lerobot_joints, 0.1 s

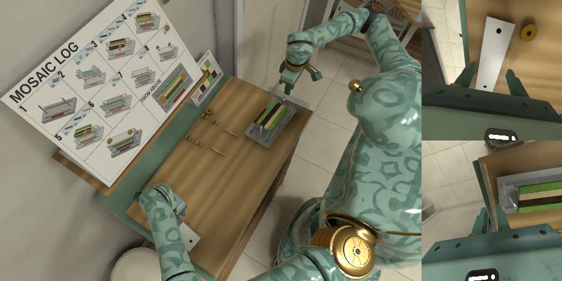R joints 101 60 -80 126 -128 120 26, 431 -250 104, 0 -1 -100, 2 100 -1, 20. L joints 123 62 -117 100 -111 94 -1, 521 361 65, 0 0 -100, -15 -99 0, 66. Torso joints 208. Base. Camera 248 451 972, 32 -38 -87, -84 -54 -7
{"right_j1.pos": 100.7, "right_j2.pos": 60.2, "right_j3.pos": -80.2, "right_j4.pos": 126.5, "right_j5.pos": -128.3, "right_j6.pos": 119.6, "right_j7.pos": 26.5, "right_grip.pos": 18, "left_j1.pos": 123.1, "left_j2.pos": 61.6, "left_j3.pos": -116.9, "left_j4.pos": 100.4, "left_j5.pos": -111.3, "left_j6.pos": 93.9, "left_j7.pos": -0.6, "left_grip.pos": 60, "t1.pos": 208.2, "forward.pos": 0.0, "left.pos": 0.0, "turn_left.pos": 0.0}

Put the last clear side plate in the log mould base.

{"right_j1.pos": 100.2, "right_j2.pos": 60.2, "right_j3.pos": -80.3, "right_j4.pos": 126.6, "right_j5.pos": -128.6, "right_j6.pos": 119.1, "right_j7.pos": 26.7, "right_grip.pos": 18, "left_j1.pos": 122.5, "left_j2.pos": 61.6, "left_j3.pos": -116.9, "left_j4.pos": 100.1, "left_j5.pos": -111.4, "left_j6.pos": 93.4, "left_j7.pos": -0.5, "left_grip.pos": 60, "t1.pos": 208.2, "forward.pos": 0.0, "left.pos": -0.1, "turn_left.pos": 0.0}
